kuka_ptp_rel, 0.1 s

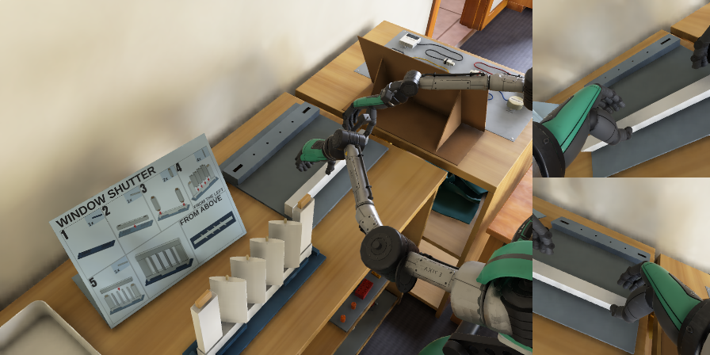R joints 87 50 -95 69 96 -34 21, 667 -267 86, -1 34 -94, 100 1 0, 42, tips 15 18 124, 21 75 126, 4 76 125, -13 76 122, -27 78 109. L joints 70 -2 -60 54 27 -64 54, 665 -77 89, 0 -17 -99, -100 -2 0, 42, tips 15 -19 124, 21 -75 126, 4 -75 125, -12 -76 121, -28 -78 109. Torso joints 235. Base. Camera 92 843 1174, 44 -53 -72, -77 -64 0

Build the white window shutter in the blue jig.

R: PTP_REL {A1 -1.05, A2 -0.45, A3 0.22, A4 -0.82, A5 0.22, A6 0.75, A7 -0.72}
R: GRIP(42.5)
L: PTP_REL {A1 -0.50, A2 -0.45, A3 -0.15, A4 -1.22, A5 -0.44, A6 1.20, A7 -0.01}
